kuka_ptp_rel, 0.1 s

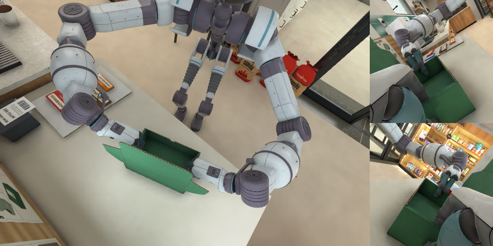R joints 122 50 -87 90 133 -55 -63, 785 -118 44, 2 30 -95, 4 95 30, 2, tips 21 40 153, 25 68 154, 9 57 78. L joints 98 40 -49 85 112 -77 -58, 794 119 44, -1 -31 -95, 5 95 -31, 2, tips 21 -40 153, 25 -69 153, 9 -58 78. Torso joints 270. Base. Camera 1017 52 740, -52 -4 -85, -33 93 16

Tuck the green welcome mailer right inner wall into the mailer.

R: PTP_REL {A1 0.67, A2 0.05, A3 -0.02, A4 0.24, A5 -0.47, A6 -0.45, A7 0.98}
R: GRIP(2.4)
L: PTP_REL {A1 1.12, A2 -0.05, A3 -0.31, A4 0.14, A5 -0.33, A6 -0.85, A7 1.05}
L: GRIP(3.1)
